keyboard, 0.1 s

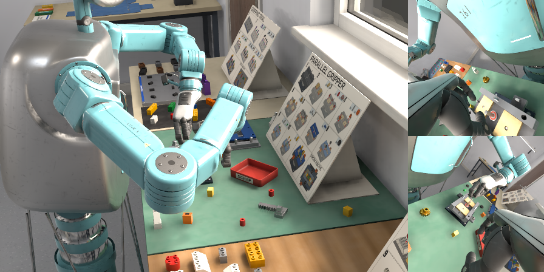R 5 639 1214, 0 100 0, -15 0 99, 27, tips 16 18 107, 16 76 108, 7 44 74. L -93 662 1387, 3 100 -1, 19 0 98, 16, tips 18 -25 107, 17 -68 108, 6 -43 72. Base. Camera 773, -3 42 91, 100 6 0

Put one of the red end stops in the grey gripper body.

R> x1 L> x1
